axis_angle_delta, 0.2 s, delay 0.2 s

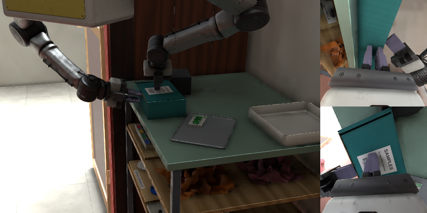R 404 -31 85, 42 27 -87, 57 -82 2, 0. L 340 17 49, 68 -68 -26, 18 -18 97, 12. Base. Camera -815 -748 563, 80 46 -37, 50 -86 1

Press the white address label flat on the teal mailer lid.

right position: -2.8 2.6 -0.5; rotation: 0.74 0.64 0.20 1.0; gripper: 0.0
left position: 0.2 -0.1 0.0; rotation: 0.77 0.48 0.42 0.3; gripper: 1.2
base: 0.0 0.0 0.0
